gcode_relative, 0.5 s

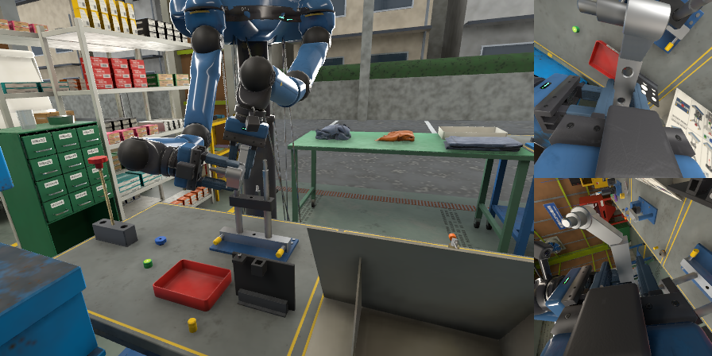R 603 -254 1033, 33 91 -26, -9 -24 -97, 44. L 572 -230 1033, -9 -23 -97, 33 91 -25, 30. Base. Camera 1229 -354 1231, -91 27 -31, 30 95 -4

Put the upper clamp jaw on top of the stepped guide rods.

T1 G91 G1 X-20.0 Y-80.8 Z31.7 A-0.1 B-0.1 C-0.9 S43.6
T2 G91 G1 X-4.6 Y3.0 Z7.8 A0.1 B-0.1 C7.0 S0.0
